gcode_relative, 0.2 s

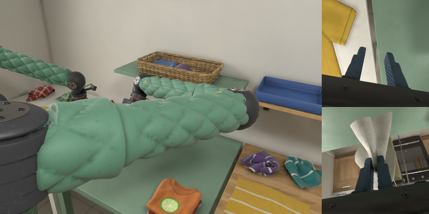R 650 0 1000, -64 0 -76, 0 -100 0, 9. L 693 291 942, 14 0 -99, -34 -94 -5, 34. Base. Camera -31 -546 1558, 77 43 -46, 50 -87 3

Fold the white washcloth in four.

T1 G91 G1 X2.1 Y-0.9 Z-4.4 A0.0 B0.0 C0.0 S5.3
